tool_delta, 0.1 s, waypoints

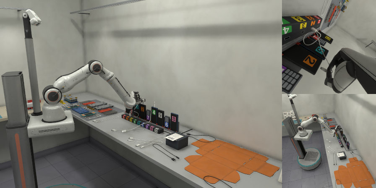R 18 556 2059, 78 9 62, -63 -1 78, 0, tips 23 56 155, 26 74 157, 9 64 89, -15 61 80, -31 59 72. Base. Camera 1538, 0 24 97, 100 1 0

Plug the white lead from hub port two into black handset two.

R500502499510505493500t502506497i501494497m500499501r500499500l501500500 B500500500
